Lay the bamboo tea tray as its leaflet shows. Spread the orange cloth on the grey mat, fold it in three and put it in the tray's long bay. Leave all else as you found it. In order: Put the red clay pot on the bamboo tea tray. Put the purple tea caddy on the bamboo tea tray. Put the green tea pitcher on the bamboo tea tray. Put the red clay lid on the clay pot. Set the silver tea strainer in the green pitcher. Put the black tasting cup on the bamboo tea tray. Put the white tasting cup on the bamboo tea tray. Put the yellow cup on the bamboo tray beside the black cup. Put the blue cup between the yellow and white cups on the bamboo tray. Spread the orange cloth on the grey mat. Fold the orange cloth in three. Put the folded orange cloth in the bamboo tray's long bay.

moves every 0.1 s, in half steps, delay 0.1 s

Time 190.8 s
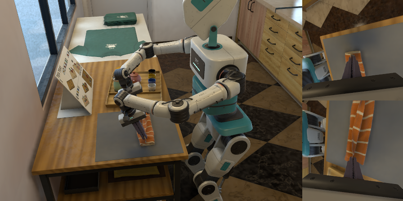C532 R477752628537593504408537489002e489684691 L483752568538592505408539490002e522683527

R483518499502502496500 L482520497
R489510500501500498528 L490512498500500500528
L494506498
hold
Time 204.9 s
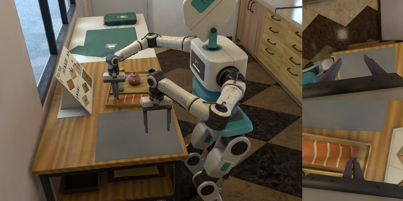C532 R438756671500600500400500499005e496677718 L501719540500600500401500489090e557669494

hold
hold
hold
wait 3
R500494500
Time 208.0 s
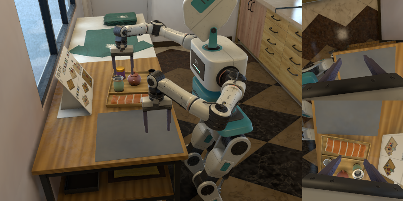C532 R453713673500600500400500499090e503662727 L501719540500600500401500489090e557669494

done
